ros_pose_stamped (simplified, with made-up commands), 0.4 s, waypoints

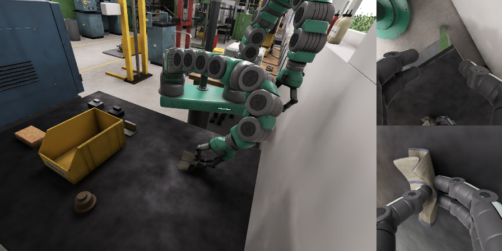R 675 -48 30, -17 -55 -82, 24 78 -57, 1, tips 0 -17 145, 12 1 146, -12 3 146. L 488 257 201, 0 0 -100, 88 47 0, 46, tips 0 32 146, 12 -31 147, -12 -31 147. Camera 1111 -136 512, -80 5 -59, -2 99 10
right_pose: {position: {x: 0.6754, y: -0.0481, z: 0.0297}, orientation: {x: -0.139, y: -0.943, z: 0.298, w: 0.044}}
right_gripper: {position: 0.0013}
right_thumb: {thumb_x: 0.0000, thumb_y: -0.0166, thumb_z: 0.1454}
right_index: {index_x: 0.0115, index_y: 0.0011, index_z: 0.1462}
right_middle: {middle_x: -0.0115, middle_y: 0.0025, middle_z: 0.1460}
left_pose: {position: {x: 0.4875, y: 0.2572, z: 0.2014}, orientation: {x: -0.514, y: -0.858, z: -0.001, w: 0.000}}
left_gripper: {position: 0.0459}
left_thumb: {thumb_x: 0.0000, thumb_y: 0.0321, thumb_z: 0.1456}
left_index: {index_x: 0.0115, index_y: -0.0312, index_z: 0.1468}
left_middle: {middle_x: -0.0115, middle_y: -0.0307, middle_z: 0.1468}

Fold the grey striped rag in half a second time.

right_pose: {position: {x: 0.6765, y: -0.0438, z: 0.0255}, orientation: {x: -0.137, y: -0.943, z: 0.300, w: 0.043}}
right_gripper: {position: 0.0000}
right_thumb: {thumb_x: 0.0000, thumb_y: -0.0055, thumb_z: 0.1411}
right_index: {index_x: 0.0115, index_y: -0.0071, index_z: 0.1422}
right_middle: {middle_x: -0.0115, middle_y: -0.0040, middle_z: 0.1422}
left_pose: {position: {x: 0.4876, y: 0.2571, z: 0.2015}, orientation: {x: -0.514, y: -0.858, z: -0.001, w: 0.000}}
left_gripper: {position: 0.0463}
left_thumb: {thumb_x: 0.0000, thumb_y: 0.0322, thumb_z: 0.1456}
left_index: {index_x: 0.0115, index_y: -0.0317, index_z: 0.1470}
left_middle: {middle_x: -0.0115, middle_y: -0.0305, middle_z: 0.1467}
